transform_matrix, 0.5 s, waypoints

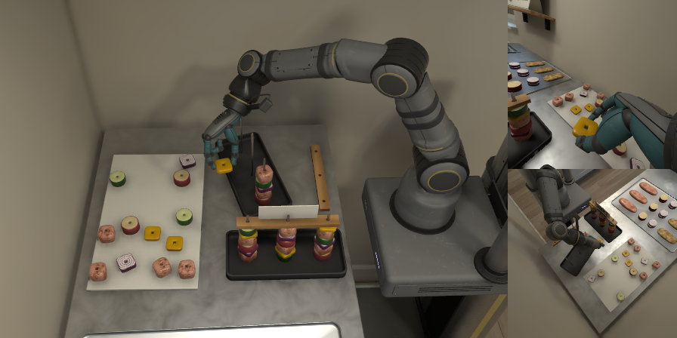R 517 -43 156, -12 48 -87, 97 26 1, 19, tips 13 17 104, 12 59 105, 5 38 53. Base. Camera 486 774 1055, -3 -66 -75, -100 3 1
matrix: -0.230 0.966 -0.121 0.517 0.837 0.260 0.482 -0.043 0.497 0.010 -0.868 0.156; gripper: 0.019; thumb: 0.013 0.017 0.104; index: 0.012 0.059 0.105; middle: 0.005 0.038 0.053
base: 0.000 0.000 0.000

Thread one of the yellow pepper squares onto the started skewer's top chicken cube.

matrix: -0.247 0.959 -0.142 0.426 0.828 0.285 0.484 -0.059 0.504 0.002 -0.864 0.177; gripper: 0.004; thumb: 0.014 0.029 0.102; index: 0.014 0.047 0.102; middle: 0.006 0.037 0.053
